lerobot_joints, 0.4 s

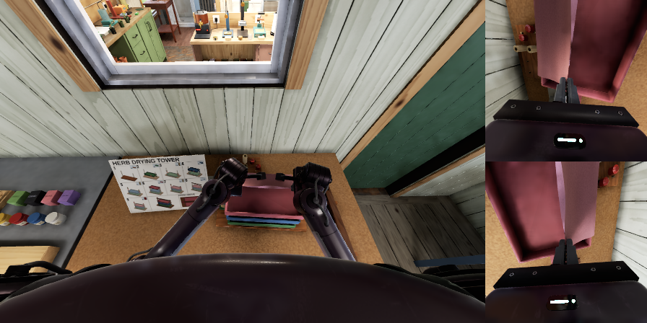R joints -10 14 -18 122 42 -93 74, 420 -211 242, 28 -2 -96, 96 -5 29, 2. L joints 5 9 -40 110 2 -95 126, 434 20 242, 29 -2 -96, -96 6 -29, 2. Torso joints 942. Base. Head 0 54. Camera 127 -1 843, 58 0 -82, 0 -100 0
{"right_j1.pos": -10.5, "right_j2.pos": 13.6, "right_j3.pos": -18.0, "right_j4.pos": 122.2, "right_j5.pos": 41.6, "right_j6.pos": -93.5, "right_j7.pos": 73.6, "right_grip.pos": 2, "left_j1.pos": 5.3, "left_j2.pos": 8.8, "left_j3.pos": -39.9, "left_j4.pos": 110.4, "left_j5.pos": 1.8, "left_j6.pos": -95.2, "left_j7.pos": 125.6, "left_grip.pos": 2, "t1.pos": 942.2, "forward.pos": 0.0, "left.pos": 0.0, "turn_left.pos": 0.0, "pan.pos": -0.1, "tilt.pos": 54.5}

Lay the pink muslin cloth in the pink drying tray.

{"right_j1.pos": -14.5, "right_j2.pos": 12.5, "right_j3.pos": -17.7, "right_j4.pos": 122.6, "right_j5.pos": 42.2, "right_j6.pos": -90.6, "right_j7.pos": 72.3, "right_grip.pos": 4, "left_j1.pos": 2.9, "left_j2.pos": 10.9, "left_j3.pos": -41.5, "left_j4.pos": 111.2, "left_j5.pos": 2.6, "left_j6.pos": -93.4, "left_j7.pos": 126.8, "left_grip.pos": 5, "t1.pos": 942.2, "forward.pos": -0.1, "left.pos": -0.1, "turn_left.pos": 0.0, "pan.pos": -0.1, "tilt.pos": 54.5}
